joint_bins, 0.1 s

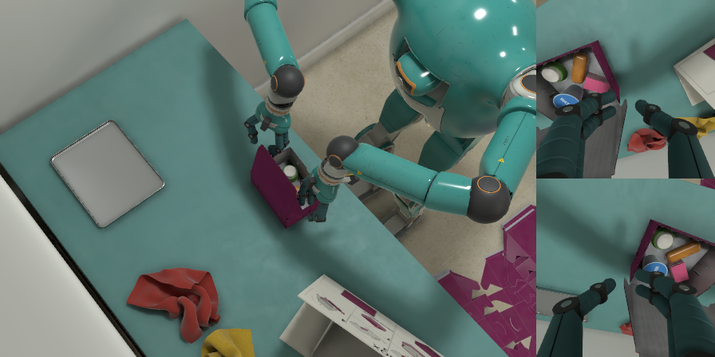R joints 97 52 -67 103 76 -88 -38, 540 -104 130, 26 1 -97, -32 94 -8, 26, tips 0 -22 145, 12 21 146, -12 21 146. L joints 117 54 -94 101 88 -70 -40, 548 99 130, 26 -1 -96, 38 92 10, 26, tips 0 22 146, 12 -21 147, -12 -21 147. Torso joints 436. Base. Camera 1033 500 1624, -27 -32 -91, -81 59 4

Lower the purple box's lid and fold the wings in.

128 124 128 127 123 128 141 38 128 128 128 128 128 128 128 128 128 127 125 128 127 124 129 142 39 128 126 128 128 129 128 128 130 128 128 128 128 128
